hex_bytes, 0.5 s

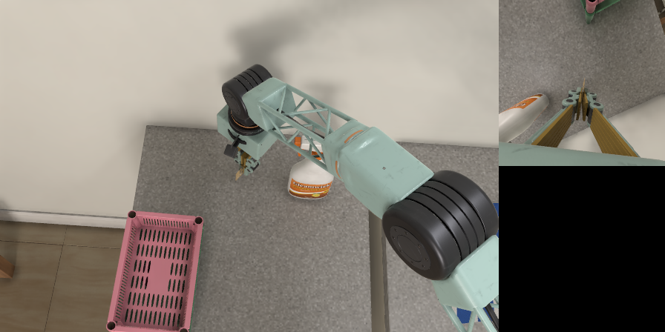R 19 1284 611, 0 100 0, -78 0 63, 2. Base. Camera 2221, 2 90 43, 100 -2 0

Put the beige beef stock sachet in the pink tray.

C5F7CB501800800800FF7800800800
